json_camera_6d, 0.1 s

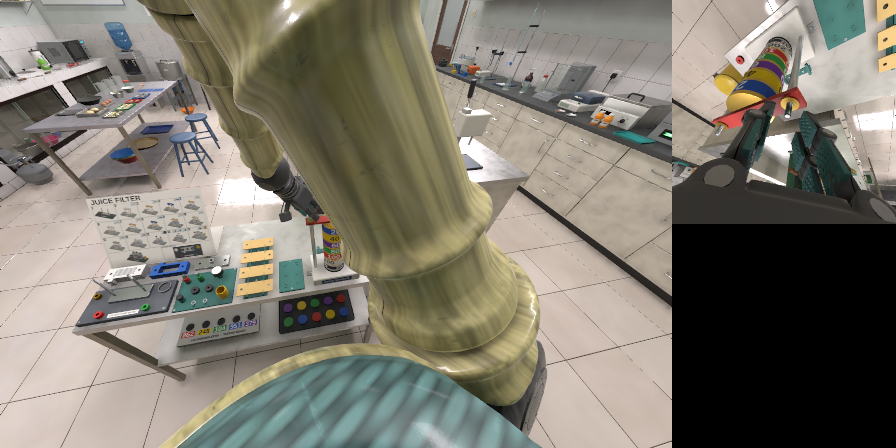R -78 -44 716, 30 33 89, -81 -40 42, 34. Base. Head -41 44. Camera 804, 0 -72 -69
{"arm": {"position": [-0.078, -0.044, 0.716], "rotation": [-0.495, 0.857, -0.146, -0.814, -0.398, 0.423], "gripper": 0.034}, "base": [0.000, 0.000, 0.000], "head": [-0.711, 0.768]}

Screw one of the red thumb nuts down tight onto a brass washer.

{"arm": {"position": [-0.077, -0.060, 0.701], "rotation": [-0.495, 0.857, -0.146, -0.814, -0.398, 0.423], "gripper": 0.034}, "base": [0.000, 0.000, 0.000], "head": [-0.710, 0.768]}
